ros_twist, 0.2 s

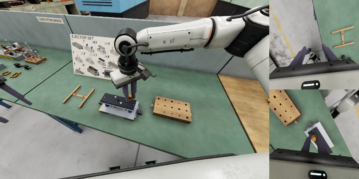R 414 -19 134, -1 0 -100, -43 90 0, 25. L 376 441 171, 0 0 -100, 87 -50 0, 72. Base. Head -7 49. Camera 148 -9 496, 65 -8 -75, -12 -99 0

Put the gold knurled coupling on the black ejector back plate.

right_twist: {linear: {x: 0.066, y: 0.195, z: 0.000}, angular: {x: -0.01, y: 0.00, z: 0.92}}
right_gripper: {position: 0.000}
left_twist: {linear: {x: 0.000, y: 0.000, z: 0.000}, angular: {x: 0.00, y: 0.00, z: 0.00}}
left_gripper: {position: 0.072}
cmd_vel: {linear: {x: 0.000, y: 0.000}, angular: {z: 0.00}}
head: {pan: 0.00, tilt: 0.00}
